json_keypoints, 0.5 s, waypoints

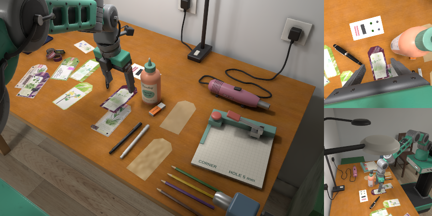R 651 215 812, 12 0 -99, 0 -100 0, 87. Camera 100 -328 1467, 58 39 -72, 55 -84 -2
{"arm": {"points": [636.2, 215.2, 931.0, 650.6, 268.3, 811.7, 650.5, 161.3, 812.1]}}

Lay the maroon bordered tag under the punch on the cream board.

{"arm": {"points": [635.0, 215.8, 880.6, 649.6, 269.7, 761.6, 648.5, 162.7, 761.2]}}
